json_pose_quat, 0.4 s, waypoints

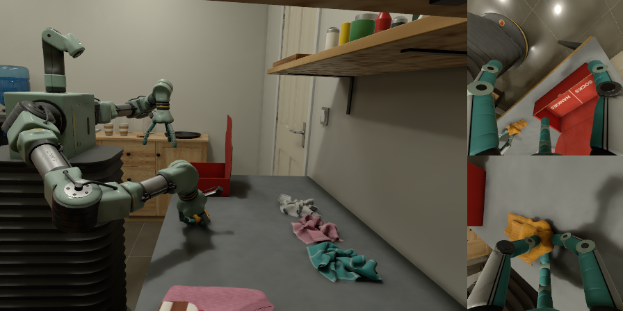R 513 -150 22, 19 58 -79, -24 -75 -62, 21, tips 0 -18 147, 18 10 147, -15 8 147. L 338 330 199, 0 0 -100, 26 97 0, 142, tips 0 82 147, 71 -41 147, -71 -41 147. Base. Camera 526 -1142 443, 9 98 -20, 100 -9 4
{"right": {"position": [0.513, -0.150, 0.022], "rotation": [0.321, -0.934, 0.148, -0.052], "gripper": 0.021, "thumb": [0.000, -0.018, 0.147], "index": [0.018, 0.010, 0.147], "middle": [-0.015, 0.008, 0.147]}, "left": {"position": [0.338, 0.330, 0.199], "rotation": [0.001, -0.131, -0.991, 0.000], "gripper": 0.142, "thumb": [0.000, 0.082, 0.147], "index": [0.071, -0.041, 0.147], "middle": [-0.071, -0.041, 0.147]}, "base": [0.000, 0.000, 0.000]}

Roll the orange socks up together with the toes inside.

{"right": {"position": [0.514, -0.147, 0.021], "gripper": 0.000, "thumb": [0.000, -0.009, 0.146], "index": [0.012, 0.006, 0.146], "middle": [-0.008, 0.005, 0.147]}}
